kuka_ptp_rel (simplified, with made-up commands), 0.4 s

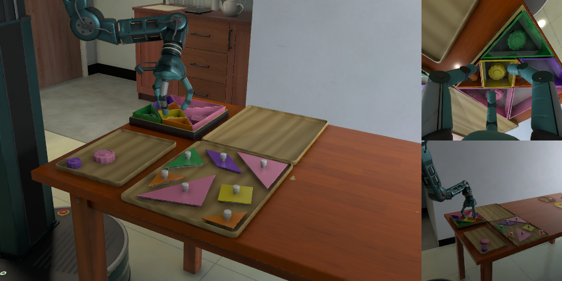R joints -17 12 85 -40 -107 -80, 431 40 74, 0 0 -100, 2 100 0, 67, tips 0 -41 152, 37 21 152, -36 21 152. Torso joints 750. Base. Camera 828 -1194 530, -19 90 -40, 97 23 4

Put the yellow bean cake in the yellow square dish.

PTP_REL {A1 0.00, A2 0.06, A3 0.25, A4 -0.06, A5 -0.24, A6 -0.21}
GRIP(67.4)
